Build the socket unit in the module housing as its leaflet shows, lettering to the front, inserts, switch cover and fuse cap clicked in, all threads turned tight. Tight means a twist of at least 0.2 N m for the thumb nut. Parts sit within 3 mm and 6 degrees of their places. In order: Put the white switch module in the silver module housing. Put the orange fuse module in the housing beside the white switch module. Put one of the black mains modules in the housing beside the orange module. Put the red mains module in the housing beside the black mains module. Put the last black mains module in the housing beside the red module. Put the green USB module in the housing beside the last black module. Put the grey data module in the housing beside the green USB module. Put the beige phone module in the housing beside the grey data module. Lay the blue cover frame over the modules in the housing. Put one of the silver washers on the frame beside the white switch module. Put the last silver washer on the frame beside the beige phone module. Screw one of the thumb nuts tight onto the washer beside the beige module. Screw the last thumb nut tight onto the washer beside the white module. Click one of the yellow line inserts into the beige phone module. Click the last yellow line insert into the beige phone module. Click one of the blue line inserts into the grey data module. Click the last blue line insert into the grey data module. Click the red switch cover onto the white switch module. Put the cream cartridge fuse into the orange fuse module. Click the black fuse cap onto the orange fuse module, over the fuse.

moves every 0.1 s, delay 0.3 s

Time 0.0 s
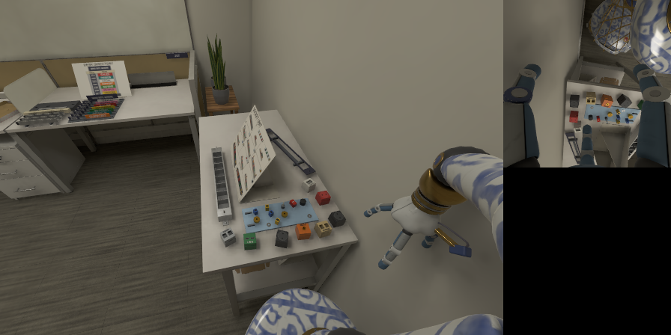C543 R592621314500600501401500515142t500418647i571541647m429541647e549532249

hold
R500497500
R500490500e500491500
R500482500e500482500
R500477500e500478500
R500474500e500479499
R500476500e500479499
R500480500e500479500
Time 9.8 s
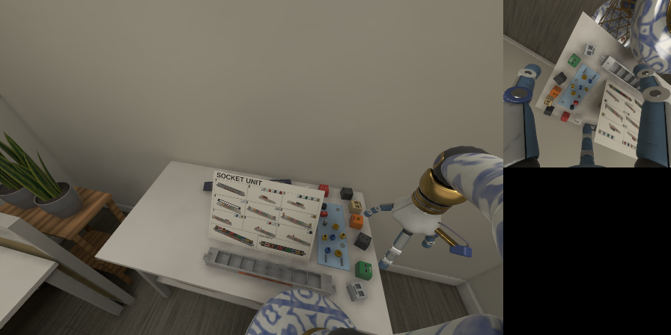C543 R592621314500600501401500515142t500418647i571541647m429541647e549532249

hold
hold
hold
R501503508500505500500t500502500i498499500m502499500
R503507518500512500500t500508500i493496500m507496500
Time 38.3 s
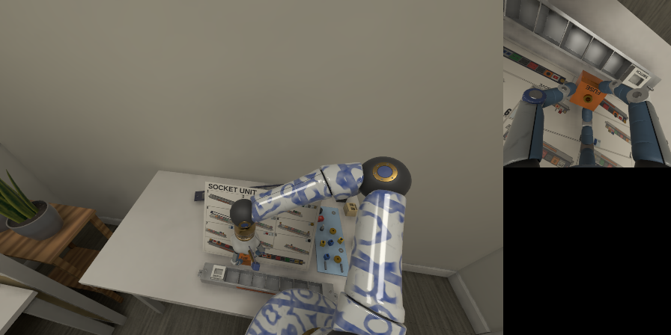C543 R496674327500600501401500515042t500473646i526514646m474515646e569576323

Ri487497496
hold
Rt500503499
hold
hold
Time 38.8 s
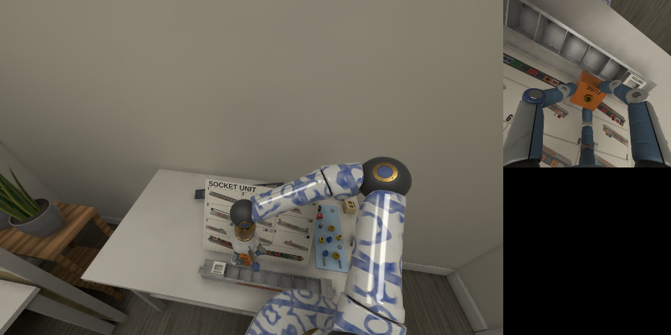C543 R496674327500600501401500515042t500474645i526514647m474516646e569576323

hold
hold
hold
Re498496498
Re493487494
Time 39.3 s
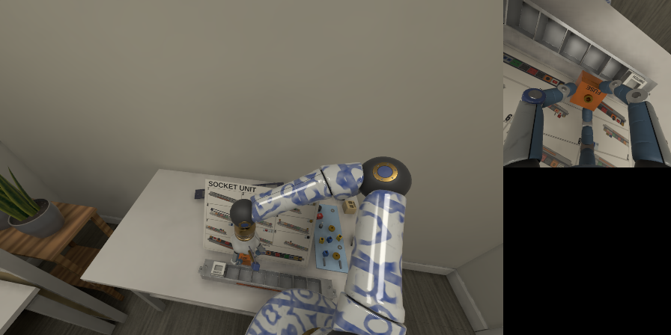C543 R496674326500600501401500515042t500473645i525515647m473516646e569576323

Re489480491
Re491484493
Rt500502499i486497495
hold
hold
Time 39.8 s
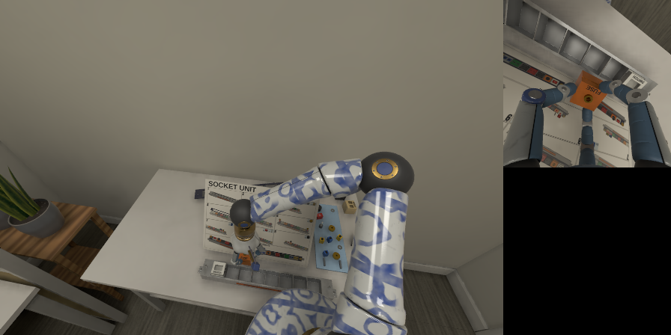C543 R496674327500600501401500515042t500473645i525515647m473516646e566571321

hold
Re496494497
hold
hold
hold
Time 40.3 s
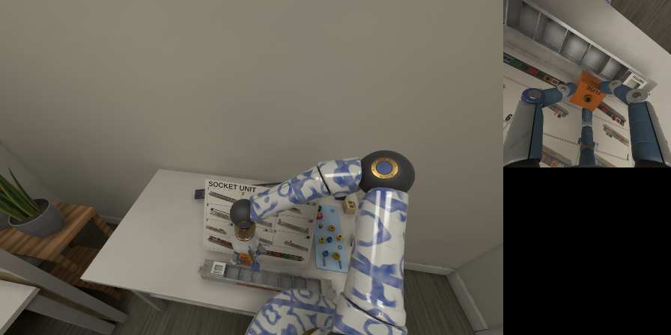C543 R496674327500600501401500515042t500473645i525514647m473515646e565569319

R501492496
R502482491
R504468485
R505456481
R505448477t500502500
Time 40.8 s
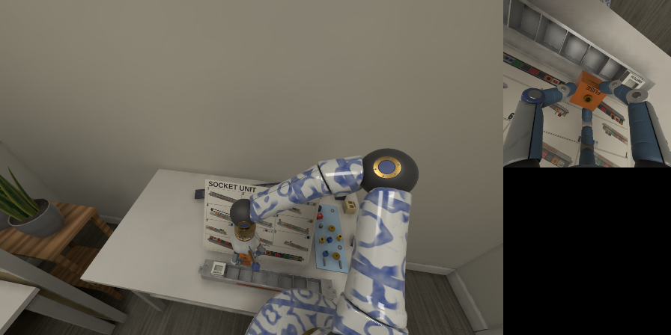C543 R496670325500600501401500515042t500473645i525514647m473515646e566565317

R505444475499500499500e518480467
R505446475e518487473
R504451478e516492478
R503464484e511496486
R502477489e506498493
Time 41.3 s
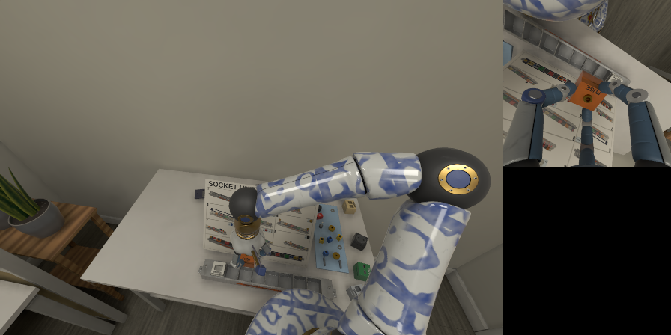C543 R499645314500600502401500515042t500473646i525514647m473515646e573555303

R501488495e502499498
R500496499m513498497
hold
hold
hold
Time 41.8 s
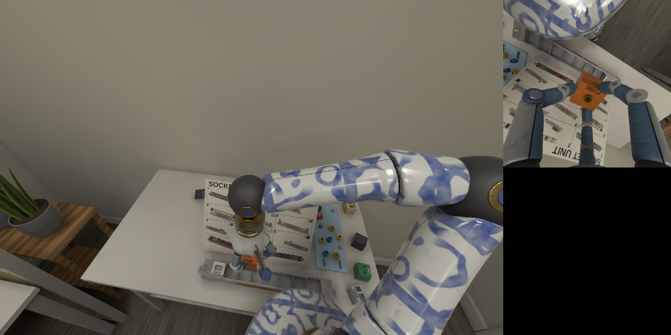C543 R500631307500600501401500515042t500473646i525514647m473515646e579552296

Re493486482
Re486473464
R500499499e481472458
Re479476460
Re477479462
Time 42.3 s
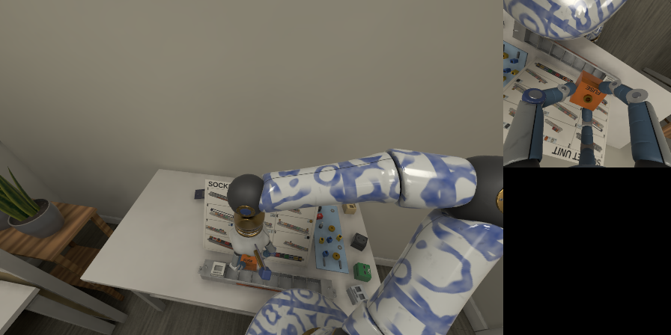C543 R500631307500600501401500515042t500473646i525514647m473515647e576547288

Re476483465
R501500499e477487469
Re479490473
Re480492477
Re485496484
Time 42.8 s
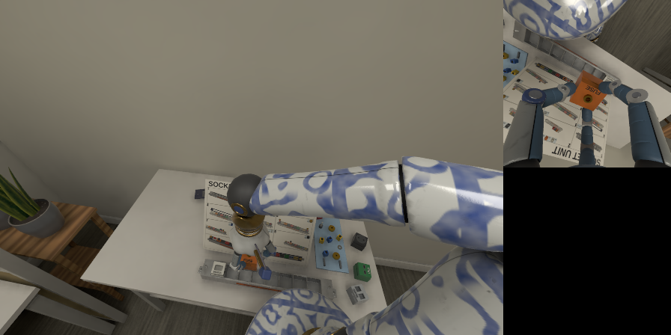C543 R500631307500600501401500515042t500473646i525514647m473515647e566537271

hold
hold
R500500500
R497507502
R492517504499500500500
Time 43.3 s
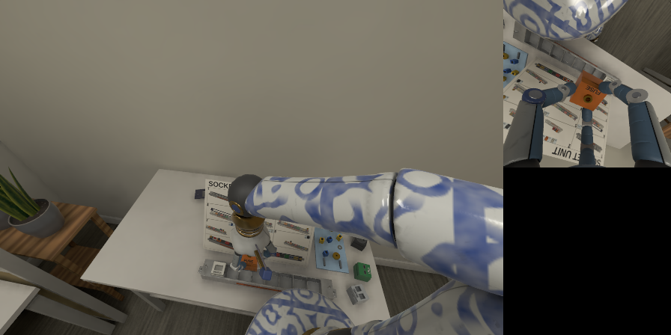C543 R500631307500600501401500515042t500473646i525514647m473515647e558534261

R486531508
R481543512499500500500
R477550516
R476555518
R479555517
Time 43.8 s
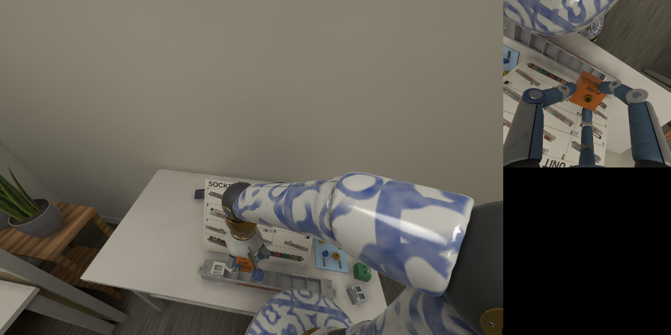C543 R495642309500600499401500515042t500473646i525515647m473516647e545532261

R483550514
R489536508
R495522503
R499511500
R499505500500499501500i487497496
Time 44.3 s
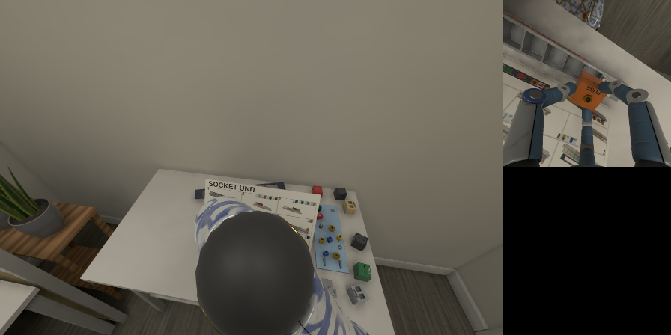C543 R485670318502600499401502515042t500473646i525515647m473516647e502544266

hold
Rm513497496
hold
hold
hold
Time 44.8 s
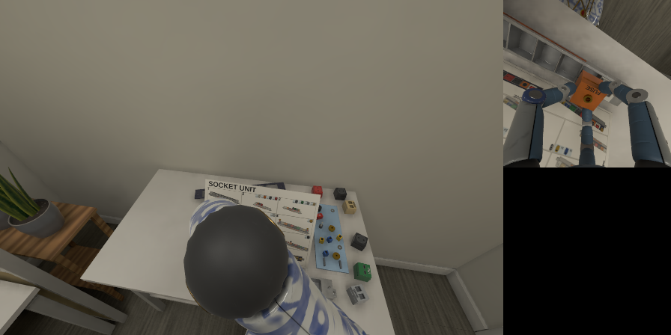C543 R483675318500600499401501514042t500473646i525515647m473516647e498548270

R501502500500501501500
R501504499500501502500
R500508499500500502500
R500511500
R500511500
R500511500
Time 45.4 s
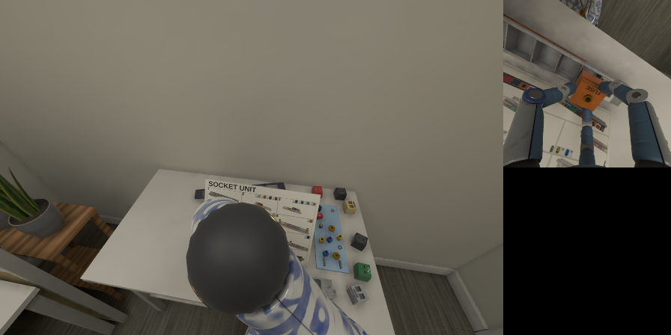C543 R483676318498600499401499515042t500473646i525515647m473515647e498548272

R500513500
R500515500
R500516500
R500515500
R500509500
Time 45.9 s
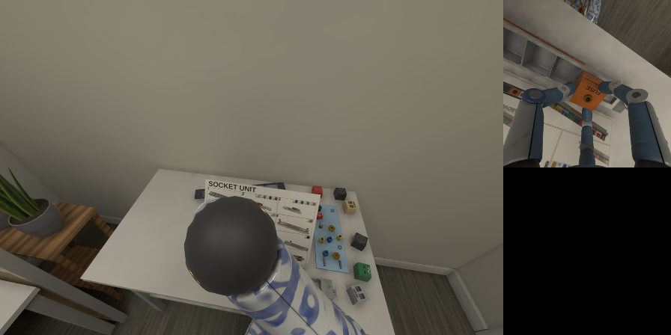C543 R483683318498600499401498515042t500473646i525514647m473515647e495552277

hold
hold
hold
Rt500501499i493499498m507499498
Rt500501500i499500500m500500501
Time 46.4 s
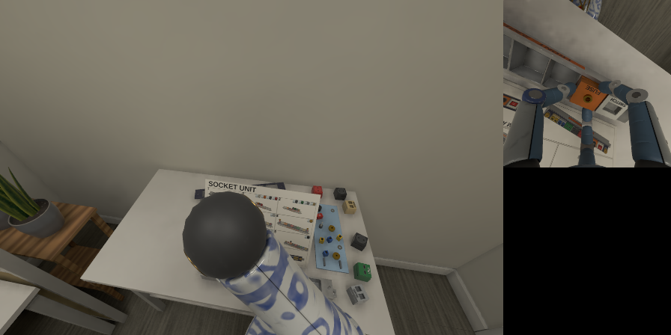C543 R483688318498600499401498515042t500473646i525514647m473515647e494554280

Rt500499500i501500500m499500500
Rt500498500i501501500m499501500
Rt500497500i502501500m499501500
Rt500497500i502502500m498502500
Rm498502500
Rt500498500i502502500
Rt500498500m501500499
hold
R500498500
R500496500t500499500i500500499
R501492500
R502486500
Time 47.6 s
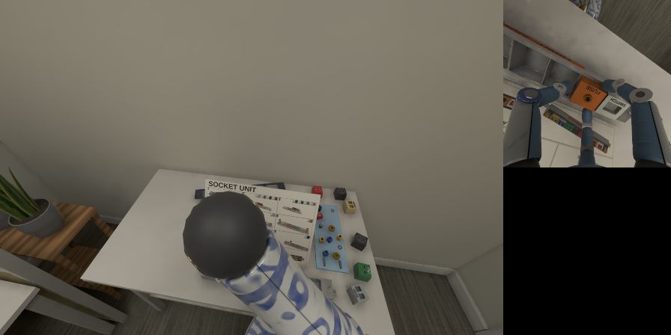C543 R483688318498600499401498515052t500467646i530517647m471517646e494554280

R512479500e512487488
R528473501e522481488
R545475502e531479494
R559481503e536481501
R566487503e536485505
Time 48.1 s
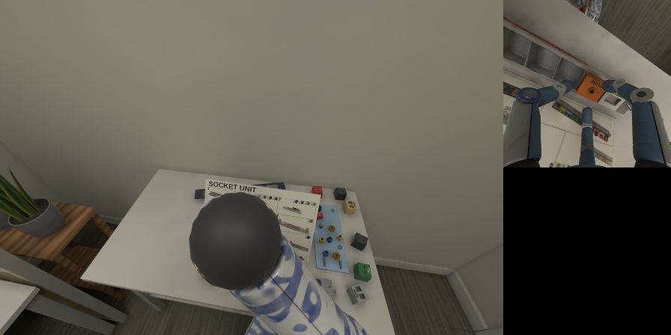C543 R489679319498600500401498515052t500466646i530517646m471517646e501547275

R568490503e534488506
R569491503e532491506
R569491503
R569492504
R569492505
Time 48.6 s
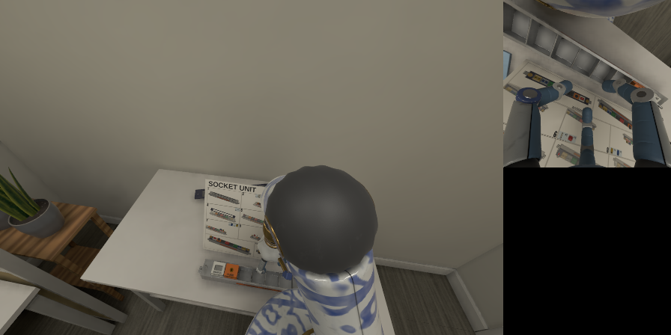C543 R520671320497600500401497515052t500466646i530517646m471517646e517540277

R568492510
R566492518e513507523
R561494530500500498500e508513533
R553496543e508518541
R539498554e505523544
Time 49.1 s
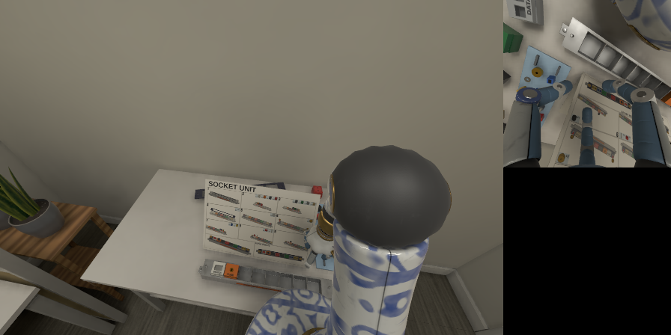C543 R557666324497600500401497515052t500466646i530517646m471517646e533538282

R523501563e501528544
R510503568e499531541
R503504569e498533538
R500507566502501499500
R498511559
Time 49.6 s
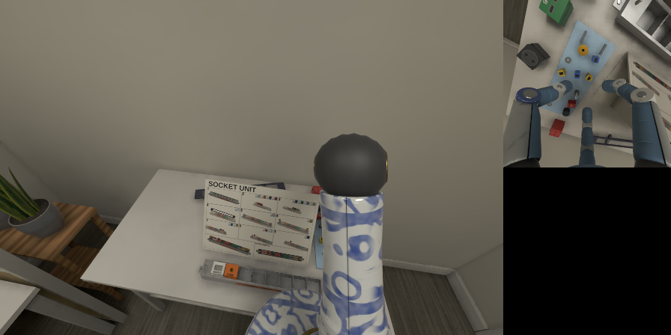C543 R578665351498600499401499515052t500466646i530517646m471517646e536549303

R498516543
R499519523
R499515509
R499507503
hold
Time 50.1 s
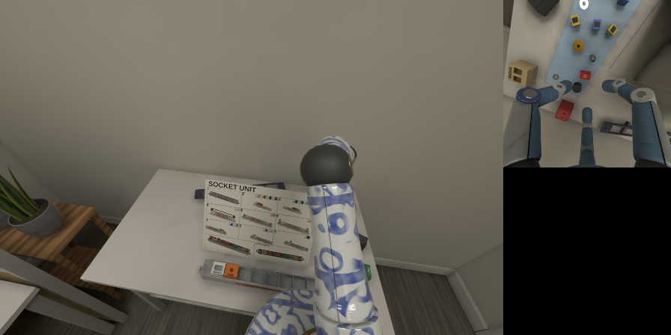C543 R578671380499600499401499515052t500466646i530517646m471517646e537567321

R500501500
hold
B503502500
B510508501
B517515501
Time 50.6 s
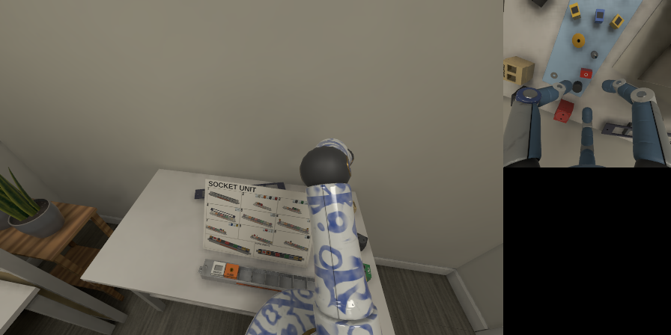C543 R577674381499600500401499515052t500466646i530517646m471517646e537569323

B520517501
B516513501
hold
hold
hold
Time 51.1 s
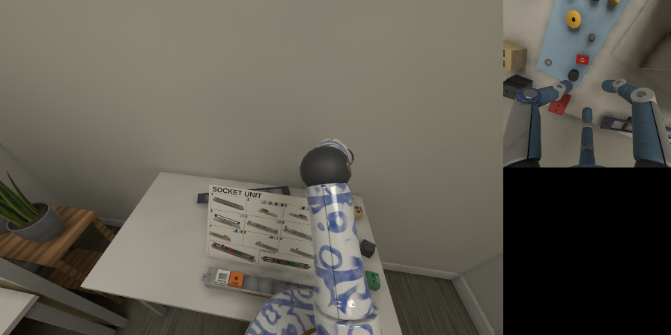C543 R578674381499600500401499515052t500466646i530517646m471517646e538569322

hold
hold
hold
hold
hold
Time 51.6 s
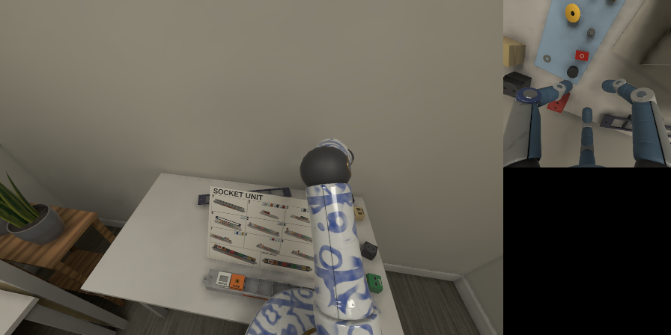C543 R577674381499600500401499515052t500466646i530517646m471517646e538569323

R508501504t500496500i503502500m496502500
R517502509501499500500
R531504516503498499500
R543505522504498499500
R554506527504498499500
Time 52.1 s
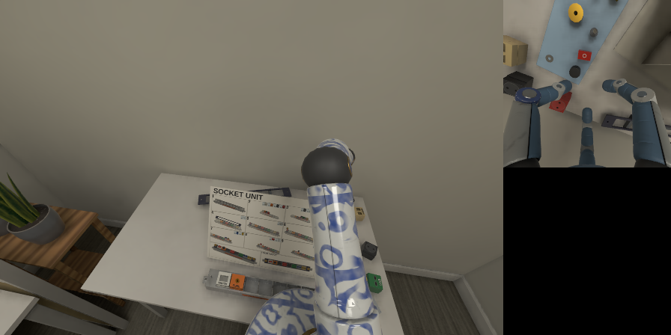C543 R580674382499600501401499515056t500464646i531518646m469518646e539570324

R559507530504497499500
R557509528505497499500
R549510524505497499500
R533510516
R518511509503500499500
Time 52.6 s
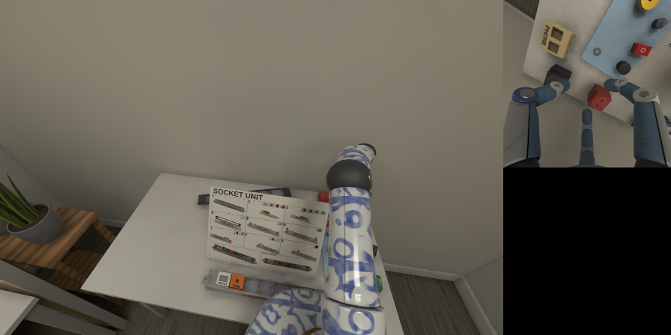C543 R605677396500600506401500510060t500462646i533519646m467519646e557584330

R508507504502500499500
R504503502
hold
hold
hold
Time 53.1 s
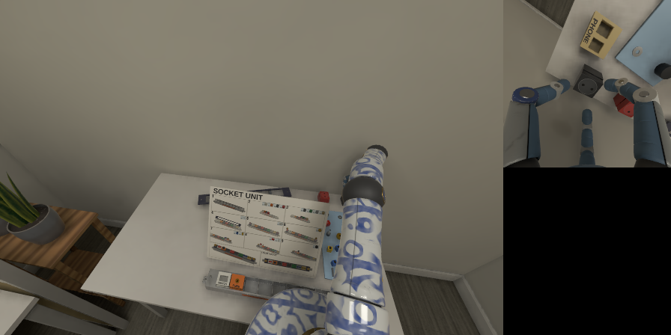C543 R618682402501600510400501508060t500462646i533519646m467519646e571600331

hold
hold
R500508502498499500500t500504500i496498500m504498500
R499516503496499500500
R499519502t500504500i496498500
R500516500t500504500i496498500m503498500
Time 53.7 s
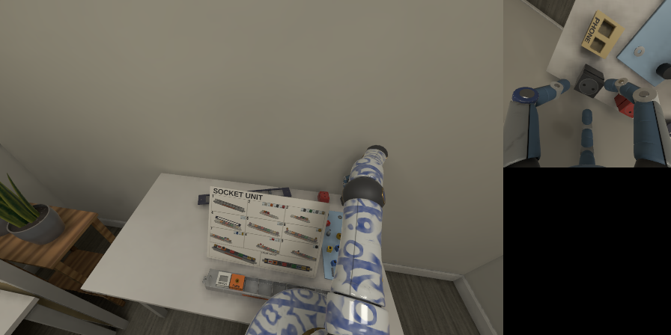C543 R618682402501599510400501508060t500462646i533519646m467519646e572600331

R500509500t500504500i496498500m503498500
Rt500504500i496498500m503498500
Rt500504500i501500500m500500501
Rt500504500m499501500
Rt500504500
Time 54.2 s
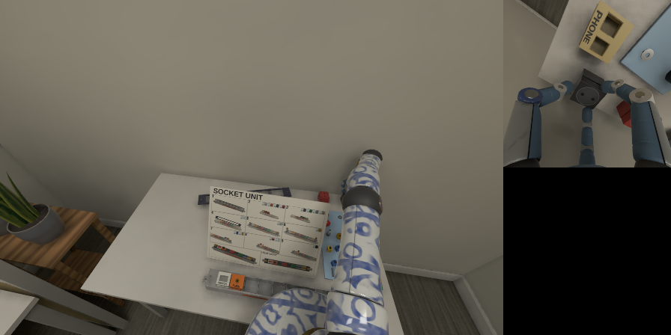C543 R618690403501600506400501507047t500469646i527516646m472516646e574610332

Rt500501500i495497499m504498499
Rt500504498i490494497m509495497
R500497500t500505498i488493497m512493497
R500493500i490495497m510495497
R499487499
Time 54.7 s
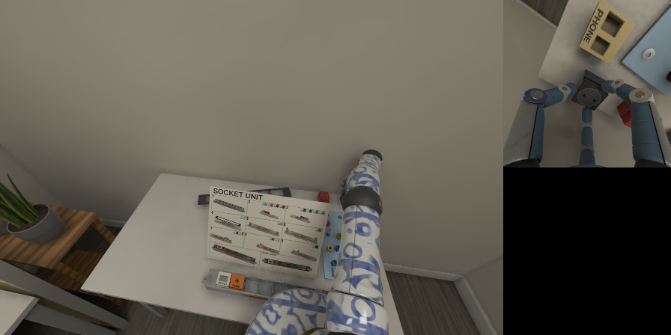C543 R618690403501600507400501507045t500474646i528516646m472516646e574610332

R498481497
R494472489e483464501
R489467477499500501500e472448496
R480472460e464437491
R473483447498500500500
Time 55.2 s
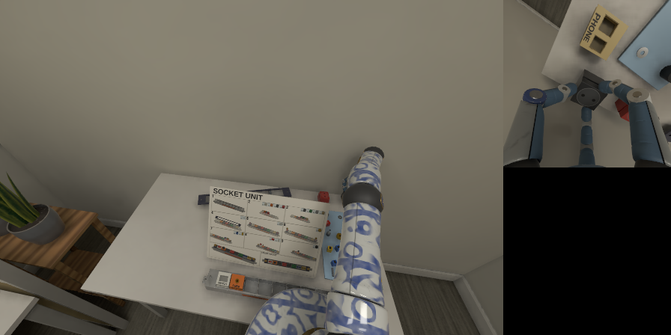C543 R617684402501600507400501507041t500474646i526514646m473514646e570600332

R470492440497499500500
R469498439
R469501439497500501500e477460475
R469501439497500501500e479465474
R470500440e483469473
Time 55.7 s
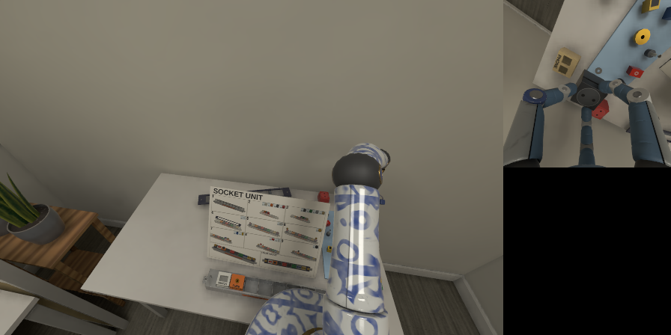C543 R607674381501600506400501507041t500474646i526514646m473514646e556573325

R471500441497500501500
R473501446
R477501454
R483500466497499500500
R490500478
